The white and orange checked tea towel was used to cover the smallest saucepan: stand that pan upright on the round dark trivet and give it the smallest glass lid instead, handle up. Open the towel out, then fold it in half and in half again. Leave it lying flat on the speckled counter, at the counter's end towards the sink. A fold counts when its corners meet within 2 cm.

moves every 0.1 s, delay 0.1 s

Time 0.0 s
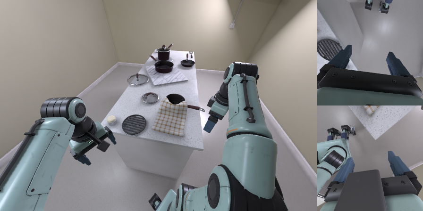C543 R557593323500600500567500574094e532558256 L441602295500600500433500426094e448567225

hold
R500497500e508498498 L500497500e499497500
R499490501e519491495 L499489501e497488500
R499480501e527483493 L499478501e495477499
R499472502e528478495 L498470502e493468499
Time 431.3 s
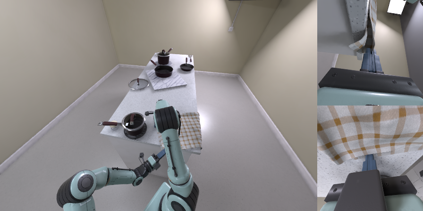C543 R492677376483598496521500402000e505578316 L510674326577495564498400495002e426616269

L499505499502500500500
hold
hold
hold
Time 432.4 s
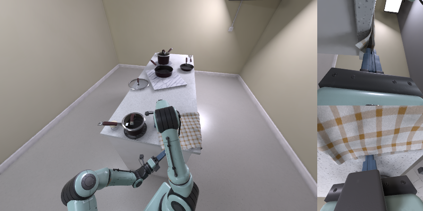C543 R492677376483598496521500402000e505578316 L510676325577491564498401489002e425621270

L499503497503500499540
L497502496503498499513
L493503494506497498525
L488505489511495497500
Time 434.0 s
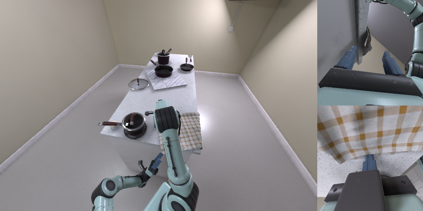C543 R492677376483598496521500402000e505578316 L501688322558431544483437424070e434667271

hold
hold
hold
L502497502501499500500
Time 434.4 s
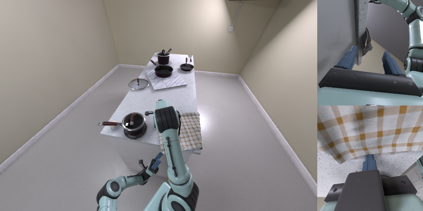C543 R492677376482598496521500402000e505578316 L501688322557428540482442421070e435669271

L505494504503499500500
L508489507506500499500
L510486508507500499500
L510485507506500498500
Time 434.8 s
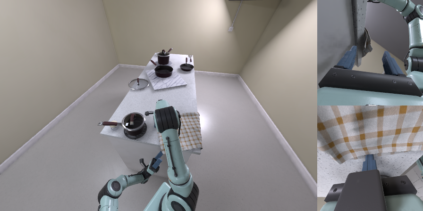C543 R492677376483598496521500402000e505578316 L503685324556426537482446418070e438669272

L509486505505500499500
L508487503
L507487502
L506487500
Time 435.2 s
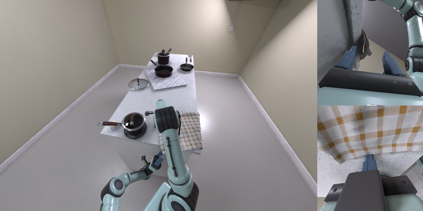C543 R492677376482598496521500402000e505578316 L506681325555424533482450415070e440667274

L506488500
L506489500
L506490500
L504492501497500500500
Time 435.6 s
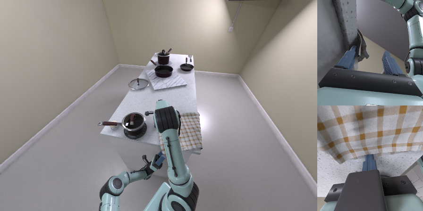C543 R492677376483598496521500402000e505578316 L508677325555424534482450416070e439664275

L503493502494500501500
L501494504488500503500
L501493505483500504500
L501493506479500504500
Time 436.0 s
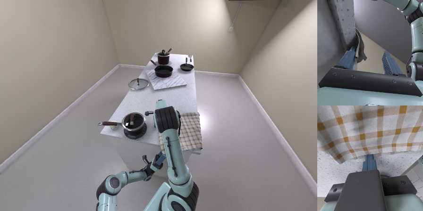C543 R492677376483598496521500402000e505578316 L508675325557430543483439422070e435659275

L501493506478500504500
L501493506478500505500
L501493506479501505500
L501494505482501504500
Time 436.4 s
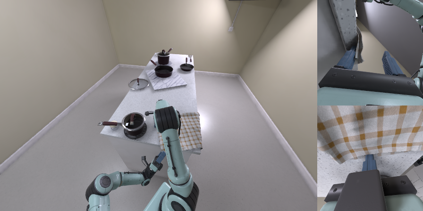C543 R492677376483598496521500402000e505578316 L509672327560446559488421441070e428648274

L501496503487500502500
L501498501492500501500
hold
hold
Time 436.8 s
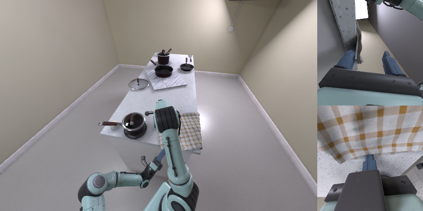C543 R492677376483598496521500402000e505578316 L509671328562455565489414451070e426642273

hold
L500503502500500500490
L500505503500500500476
L501507505499500501500
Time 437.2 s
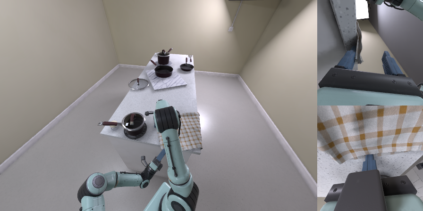C543 R492677376483598496521500402000e505578316 L509672328562455565489413451053e426642273

L501508505499500501486
L502508506
L502509506498500500486
L502509506
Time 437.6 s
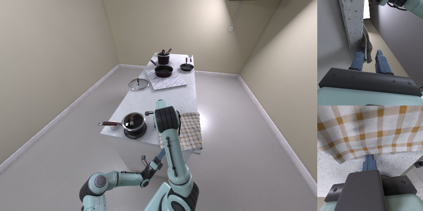C543 R492677376483598496521500402000e505578316 L510675330562457565490413452018e427644273

L501509506498500500491
L501508505
L501507504499500500497
hold
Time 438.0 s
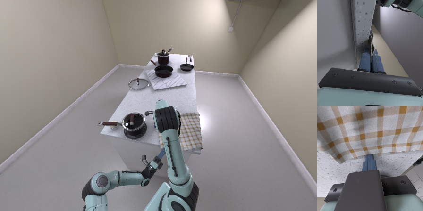C543 R492677376483598496521500402000e505578316 L510677332562458566490412454007e428646274

L500502502
hold
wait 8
R499497500
R498491500500500500510
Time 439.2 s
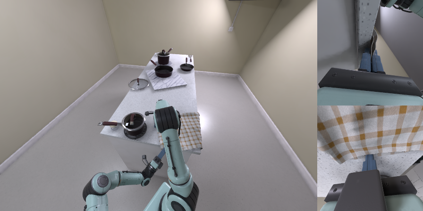C543 R492677376483598496521500402000e505578316 L510678332562458566490412454007e428646274

R497484500500499500506
R497480502500498500510
R498479507500495500500
R500480513500491500520
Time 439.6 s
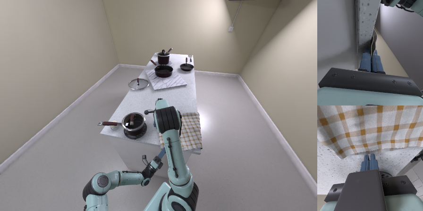C543 R491672376483598496522500403020e506576314 L510678332562458566490412454007e428646274

R502482519500488500500
R503484522500488500513
R504489524500491500500
R505495525500495500508
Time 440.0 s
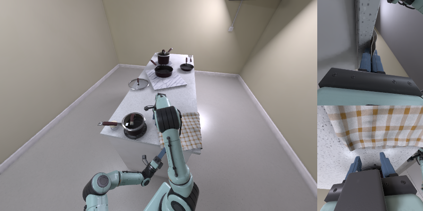C543 R492665383483598493535500406052e505579318 L510678332562458566490412454007e428646274

R506499523
R505501520500499500500
R503501513
hold
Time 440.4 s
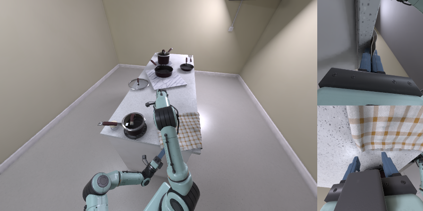C543 R493665390484598493538499407060e504585323 L510678332562458566490412454007e428646274

hold
hold
R501503503500500500503
R503507506500500500508
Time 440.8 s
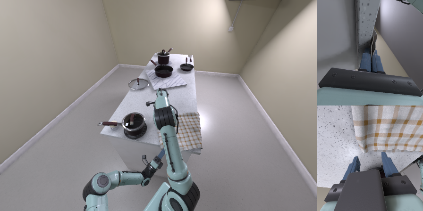C543 R494665391484598493538499407062e504585324 L510678332562458566490412454007e428646274

R504513509
R503517510
R501519507
R499519503
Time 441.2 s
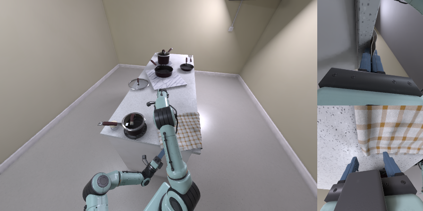C543 R495668393484598493538499407068e504588326 L510678332562458566490412454007e428646274

R498517500
R499515499
hold
R500505500
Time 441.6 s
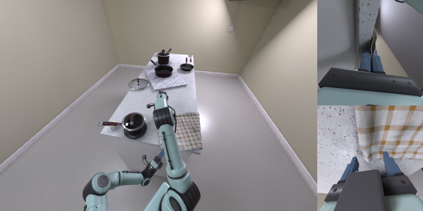C543 R494675394483598493538500407068e503591328 L510678332562458566490412454007e428646274

hold
R500500500500500500477
R500500500
hold
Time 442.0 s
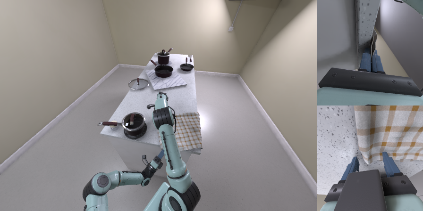C543 R494676394483598493538499407045e503591328 L510678332562458566490412454007e428646274

hold
R500500500500500500480
hold
R500500500500500500490
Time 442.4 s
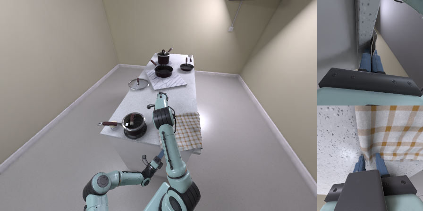C543 R494676394483598493538499407025e503591328 L510678332562458566490412454007e428646274

R500500500500500500490
R500500500500500500492
R500500500500500500492
R500500500500500500495
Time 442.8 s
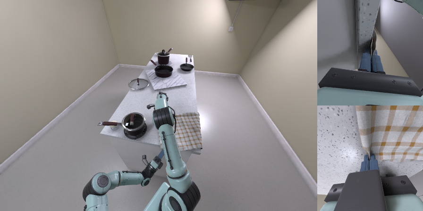C543 R494676394483598493538499407005e503591328 L510678332562458566490412454007e428646274

hold
hold
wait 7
R501496498 L501496500497500502500
R502490497 L501490499494499504500
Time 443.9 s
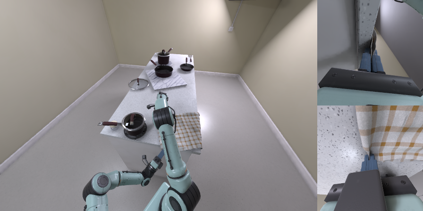C543 R494675394483598493538499407003e503591328 L510678332562458566490412454007e428646274

R504481494 L501481498490499506500
R506475492e503485488 L502476497487498508500
R507470491 L503472497484498510500
R507468491501500500500 L503469496484498511500
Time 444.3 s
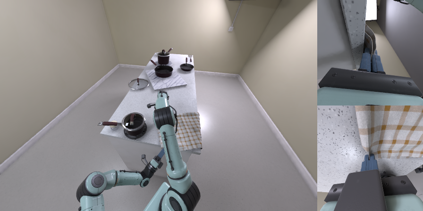C543 R495670393484598493538500407003e504588326 L510673332563468571495407462007e426636273

R508464491503500499500 L503466495485499512500
R509461490505500499500 L504462493488499514500
R510456489507500499500 L505457491490500517500
R511453489510499499500 L506452490493500519500
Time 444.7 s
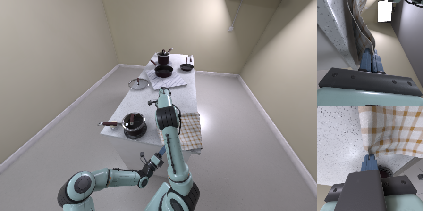C543 R498657389484599497538503408003e509578317 L512660330565493576512403481007e425607265

R511450489511499498500 L506449489494500520500
R511449489512499498500 L506447489495500521500
R511448489513499498500 L505446489496501521500
R512448490513499498500 L505445489496501521500
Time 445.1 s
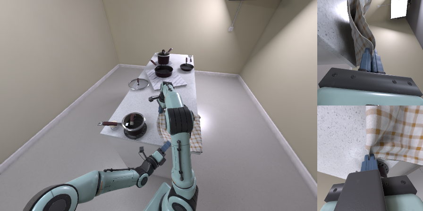C543 R502640385486599510539514409003e520568304 L514643326564514575535407488007e433580247

R512449490513498498500 L505446490496501521500
R512449490512498498500 L506446490496501521500
R511448491512498498500 L505446490496501521500
R512447492512499497500 L503446490497502520500
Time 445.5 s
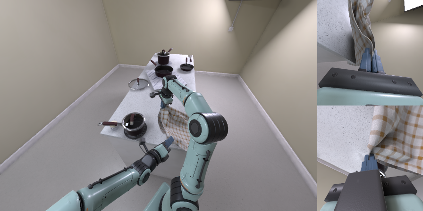C543 R506622382488596524542527413003e542567297 L515624323560532573556418491007e441566227

R512446493512499497500 L500446490498503518500
R512447492511498496500 L497447491499504516500
R511447493510497496500 L496447493500504514500
R511447493510497496500e509502496 L495447493501505514500
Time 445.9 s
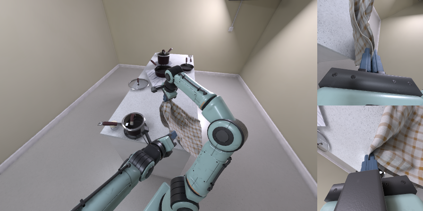C543 R509606379490593536544536418003e550568294 L516608320554545571570430490007e443563218

R511447494510498496500e505501497 L496447493501505513500e503498491
R510447493510498496500e502500498 L496447493501506514500e505498495
R511446493509498496500e497498498 L496447492501506513500
R510447494509497496500e494497499 L495447493501506513500
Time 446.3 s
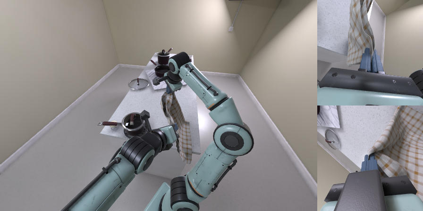C543 R514585376494588547548544424003e552568292 L514587317550553568581444484007e444562215

R510449494509497496500 L495449493501505513500
R509453494508498496500 L496453494501505512500
R508463495507498497500 L498463494501504510500
R505474497505499498500 L499475496
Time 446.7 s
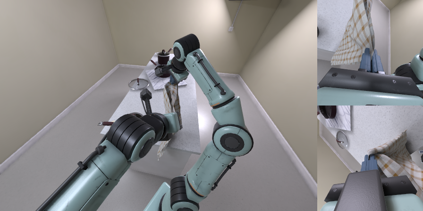C543 R517568374496583555552549430003e549567292 L513570315546560566587456478007e446562219

R503486499 L499486499500501504500
hold
hold
hold
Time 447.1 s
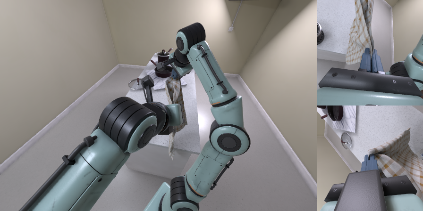C543 R518563373497581558553550432003e548567292 L512565314544562565589460477007e448562220

hold
hold
hold
hold
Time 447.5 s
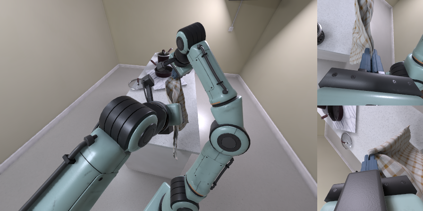C543 R518563373497581558554550432003e548567292 L512565314544562565589461477007e448562221

hold
hold
hold
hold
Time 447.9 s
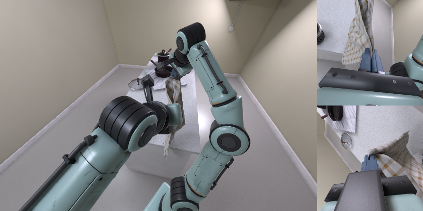C543 R518563373497581558554550432003e548567292 L512565314544562565589460477007e448562221

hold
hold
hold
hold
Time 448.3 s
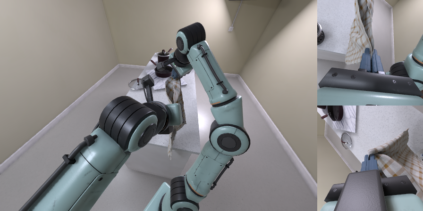C543 R518563373497581558554550432003e548567292 L512565314544562565589460477007e448562220

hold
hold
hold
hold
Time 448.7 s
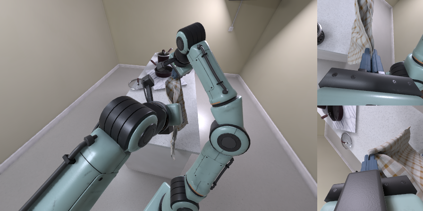C543 R518563373497581558554550432003e548567292 L512565314544562565589460477007e448562220

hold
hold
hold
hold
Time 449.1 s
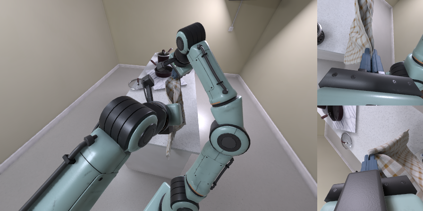C543 R518563373497581558554550432003e548567292 L512565314544562565589460477007e448562220

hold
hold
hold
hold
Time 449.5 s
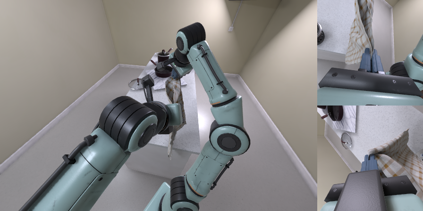C543 R518563373497581558554550432003e548567292 L512565314544562565589460477007e448562220

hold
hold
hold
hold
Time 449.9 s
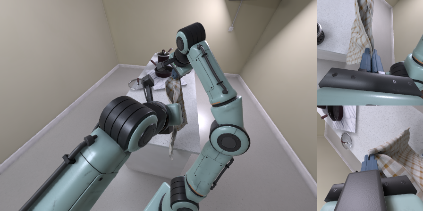C543 R518563373497581558554550432003e548567292 L512565314544562565589460477007e448562220

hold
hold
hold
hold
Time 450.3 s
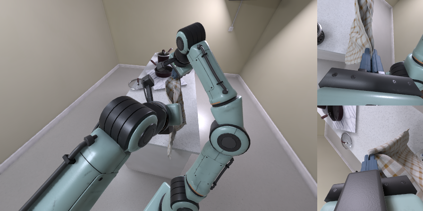C543 R518563373497581558554550432003e548567292 L512565314544562565589460477007e448562220

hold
R499497503502502501500 L499497503502500499500
R499493506504504504500 L498494506503499499500
R499488512507508507500 L496489512505499499500
R499484516510511511500 L495485516506498498500
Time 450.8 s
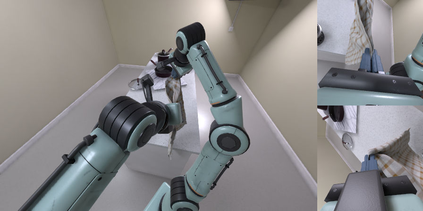C543 R518562375496580560550553432003e547566292 L512564315544560567589460477007e448562221

R498483520511513513500 L494484520507498498500
R497484521511514515500 L492486522507497498500
R494489523510513516500 L489489524507497498500
R492493525509513517500 L487493526506496498500
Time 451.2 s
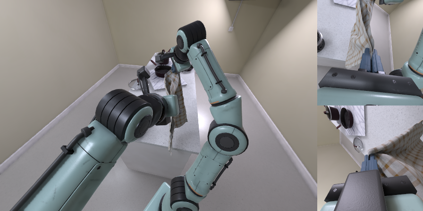C543 R517556381495571570531568433003e546566292 L510559322544554572588460476007e448563224

R490497527508512517500 L484497527506496499500
R489499527508511518500 L484499528506496499500
R488500527508511519500 L483500528506496499500
R488501527508511519500 L483500528506495499500
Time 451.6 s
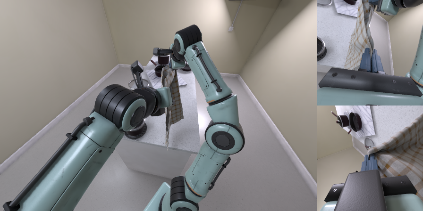C543 R514555390492563577507578438003e545566293 L505558331541548577589460477007e448564228

R489501527507511519500 L483500528506495499500
R488501528507510519500 L483501528506495499500
R488500528507510519500 L483501528506496498500
R488500528507511519500 L483500528506496498500
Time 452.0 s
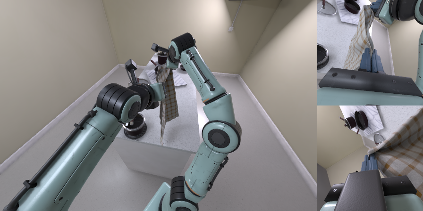C543 R510556400488554584481581445003e542566294 L499558341537542583590461479007e447566232

R489500527507511518500 L482500528505496499500
R489501526507511517500 L483500527505496499500
R491500521506509515500 L487500522504496499500
R493501516505506511500 L490500516504497499500
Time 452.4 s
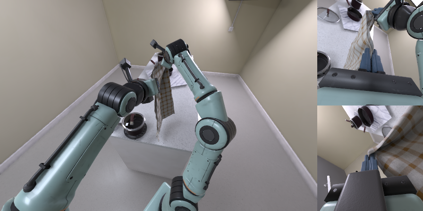C543 R506556409489544589458579455003e538565296 L493558350534536587590460481007e447568236

R496500509503503507500 L495500509
hold
hold
R500499500
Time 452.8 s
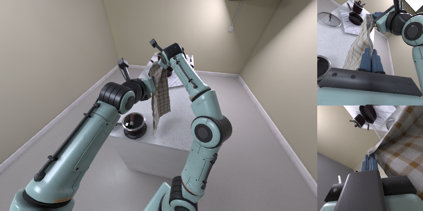C543 R505556412489541591450577460003e536565296 L492559353533534588590460482007e447569238

hold
hold
R500500500500501500500
hold
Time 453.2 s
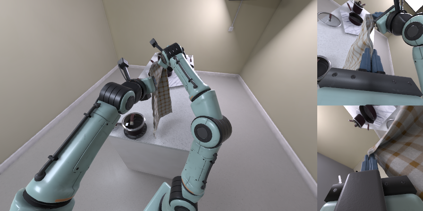C543 R505556412489541591450577460003e536565296 L492559353533534588590460482007e447569238

hold
hold
hold
hold
